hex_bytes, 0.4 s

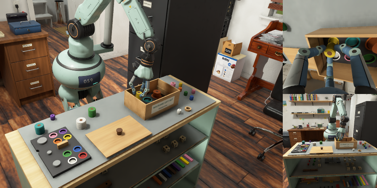R 26 614 1024, -18 97 -14, 98 20 9, 27, tips 0 -21 146, 19 11 146, -19 11 146. Base. Camera 1506, 3 52 85, 100 -6 0

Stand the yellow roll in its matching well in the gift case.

8328339227BF84886DE93800800800800800800800800800800800800
